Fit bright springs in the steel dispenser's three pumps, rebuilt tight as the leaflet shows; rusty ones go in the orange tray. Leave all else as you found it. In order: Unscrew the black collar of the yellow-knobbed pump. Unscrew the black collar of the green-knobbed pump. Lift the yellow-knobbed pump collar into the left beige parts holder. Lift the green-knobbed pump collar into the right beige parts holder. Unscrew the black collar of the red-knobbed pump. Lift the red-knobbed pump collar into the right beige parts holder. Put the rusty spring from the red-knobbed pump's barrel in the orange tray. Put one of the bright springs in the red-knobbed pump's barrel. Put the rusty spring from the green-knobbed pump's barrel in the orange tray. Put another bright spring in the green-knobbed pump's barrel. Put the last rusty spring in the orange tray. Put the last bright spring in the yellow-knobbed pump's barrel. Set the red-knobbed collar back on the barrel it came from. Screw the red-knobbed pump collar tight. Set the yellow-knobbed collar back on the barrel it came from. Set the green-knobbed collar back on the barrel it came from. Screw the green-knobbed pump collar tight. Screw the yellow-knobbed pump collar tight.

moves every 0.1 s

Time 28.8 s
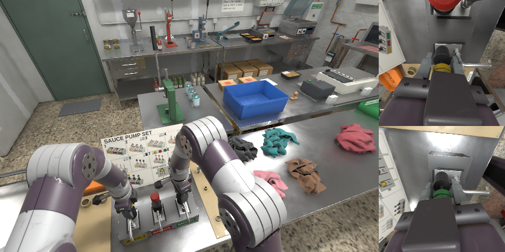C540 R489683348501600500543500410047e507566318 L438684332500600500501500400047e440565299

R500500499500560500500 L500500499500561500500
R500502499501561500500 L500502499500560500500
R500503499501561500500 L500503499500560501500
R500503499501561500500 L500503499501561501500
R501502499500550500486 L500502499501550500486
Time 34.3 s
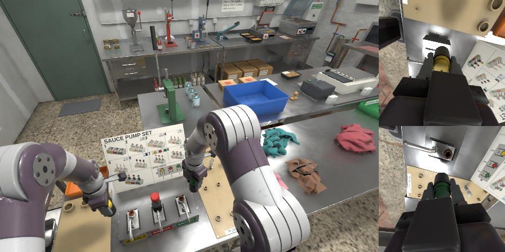C540 R505665352500600500439500580040e519553311 L420666326500600500477500597041e433553286

R525500504501553499500 L474501488500553501500
R524500504501554499500 L473501489500553501500
R524500504500553499500 L473501489500553501500
R524501505500553500500 L473504489500553501500
R524502505500553500500 L474511489499553501500
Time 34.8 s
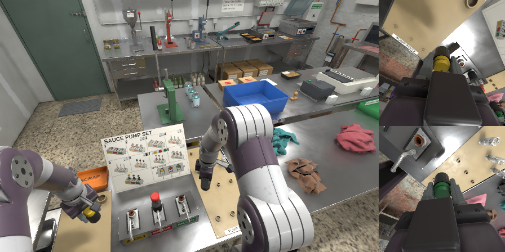C540 R518665355500600500532500595040e526553313 L406668321500600501567499574041e425553284

R524504504500553499500 L475520490499551501500
R524510504500553499500 L480533492500541501500
R524519504500551499500 L486545495501528501500
R520533503500542499500 L493551497501515501500
R514544502501530499500 L498551499
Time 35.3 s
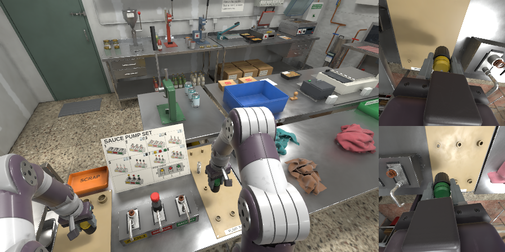C540 R529677357500600499593500537040e532559320 L398689318501600500596499529041e414566291

R507551500501516499500 L500545500500501501500
R503551498501506500500 L501537499
R501545498 L501525499
R500537498 L501515499
R500524498 L501509499
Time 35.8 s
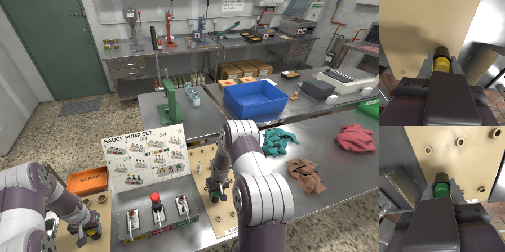C540 R530700357500600499596500528040e532577332 L398704318500600500596500529041e410580298

R499514498 L501507499
R499509499 L500504499
R500508499
hold
R500501499
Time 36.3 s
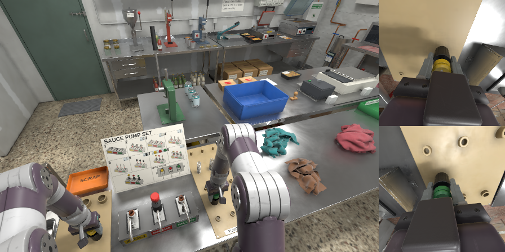C540 R530704357500600500596500528040e532582334 L398706318500600500596500529041e410582298

hold
hold
R500500499500500500517 L500500500500500500517
hold
hold
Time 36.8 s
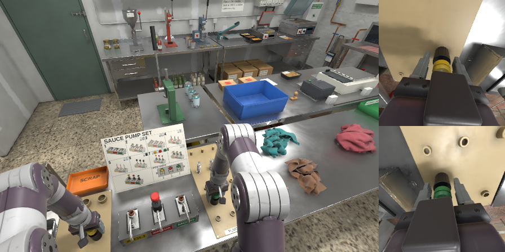C540 R530705357501600500596500528057e532582334 L398706318500600500596500529058e410582299

hold
R500492499 L501493498
R500479499 L501482498
R500465500 L501470499
R501454500 L501459499
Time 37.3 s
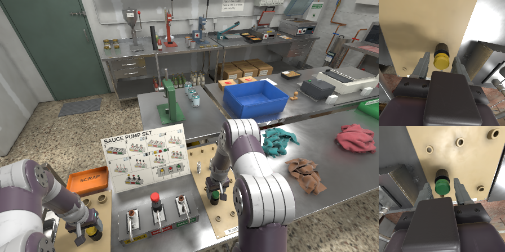C540 R530695357500600500596499528057e532576330 L399697318500600500596500529058e412577296

R500447499 L500453499
R498445499 L500452499
R490447498499499500500 L500458499
R481451495499498500500 L501467499
R469460492499497500500 L500479499
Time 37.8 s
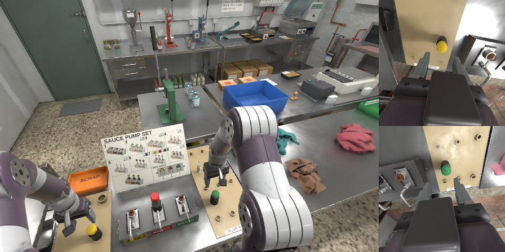C540 R524668356500600501595499530057e530556317 L398677318499600500596500529058e417560287

R459471489499496500500 L500491499
R452482487499496500500
R448492486499496500500
R447497486500495501500
R447499486500495501500
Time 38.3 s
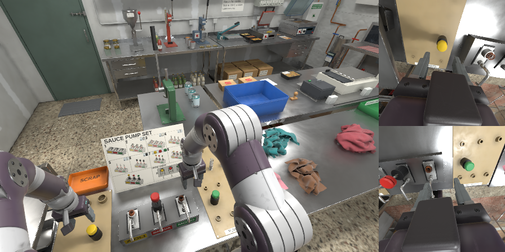C540 R499662350501600501593499537057e518552309 L399676318500600500596500529058e418559286

R447499485500495501500
R447499485499496501500
R447499486500496501500
R448500486500495501500
R453499487500496502500
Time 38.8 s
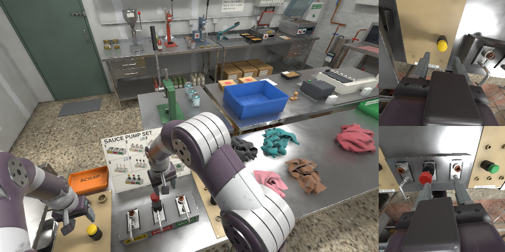C540 R472661343502600501589498545057e504555306 L399676318500600500596500529058e418559286

R463499489499497502500
R477500493
R490500497500499501500
hold
R501499499
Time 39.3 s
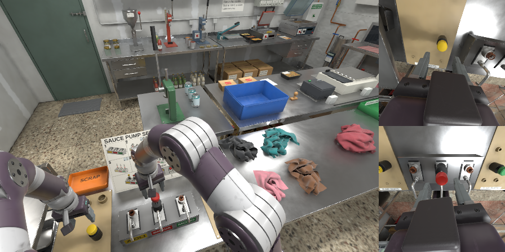C540 R463661341501600500588499547057e499557305 L399676318500600500596500529058e418559286

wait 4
R502500500
hold
hold
R501499499
R501500499
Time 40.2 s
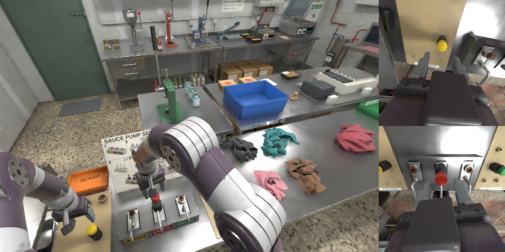C540 R463661341500600500588500547057e499557305 L399676318500600500596500529058e418559286

R501508499500502500500
R500518498500505500500
R501529498500513500500
R501537499500521500500
R502539499500524500500
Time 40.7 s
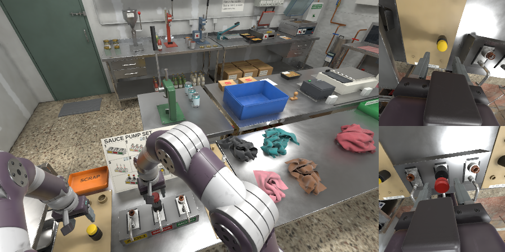C540 R463671341501600500594500535057e495564309 L399676318500600500596500529058e418559286

R502536499501522501500
R501528499501514501500
R501519499
R501509499
R502503499501501500475
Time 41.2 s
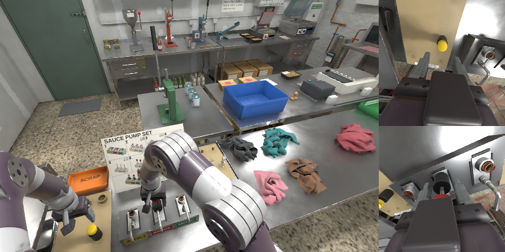C540 R463686340500600500600500510057e491572313 L399676318500600500596500529058e418559286

hold
R501499500500500500500
hold
hold
hold
R501499500500500501490
